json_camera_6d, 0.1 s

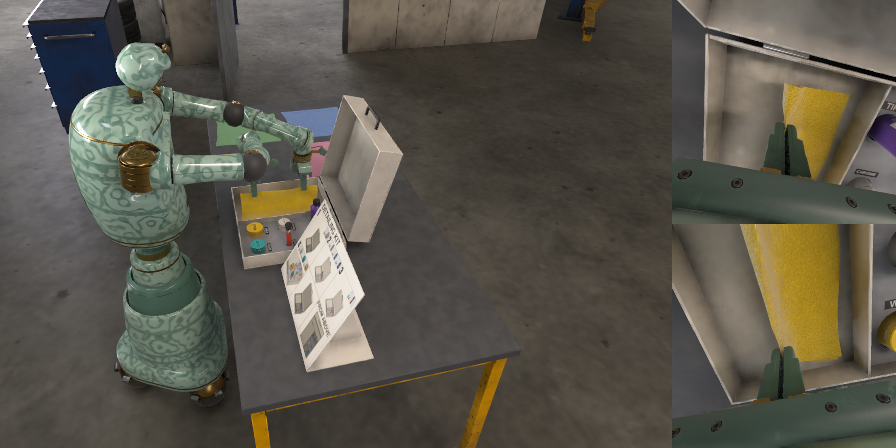R -308 -117 1894, -2 80 61, 25 59 -77, 2. L -125 -145 1934, -1 79 61, 25 60 -76, 2. Base. Camera 1160, 1 -79 -61
{"right": {"position": [-0.308, -0.117, 1.894], "rotation": [0.967, -0.138, 0.212, 0.253, 0.590, -0.767], "gripper": 0.002}, "left": {"position": [-0.125, -0.145, 1.934], "rotation": [0.968, -0.147, 0.203, 0.251, 0.596, -0.763], "gripper": 0.002}, "base": [0.000, 0.000, 0.000]}

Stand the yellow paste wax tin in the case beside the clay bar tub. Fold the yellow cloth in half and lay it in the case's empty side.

{"right": {"position": [-0.312, -0.116, 1.918], "rotation": [0.967, -0.141, 0.211, 0.253, 0.592, -0.765], "gripper": 0.002}, "left": {"position": [-0.129, -0.142, 1.959], "rotation": [0.968, -0.147, 0.203, 0.251, 0.596, -0.763], "gripper": 0.000}, "base": [0.000, 0.000, 0.000]}
